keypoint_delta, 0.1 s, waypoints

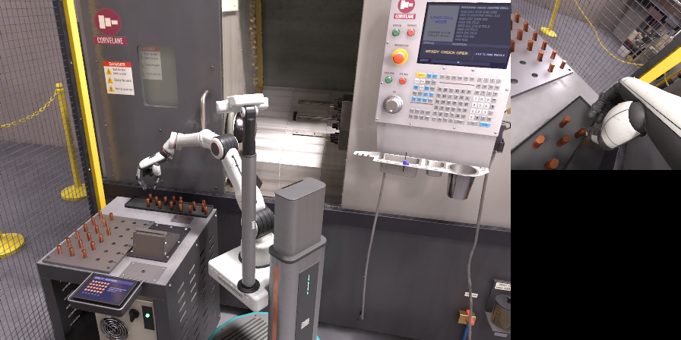R -553 917 1885, -9 100 0, -99 -9 -4, 18, tips 21 47 177, 33 86 179, 9 86 178, -14 57 93, -30 55 84. Base. Camera 1863, 0 40 92, 100 -1 0

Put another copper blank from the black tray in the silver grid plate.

R503502506498499500506501500t499501499m500500500r500500500l500501500 B500500500
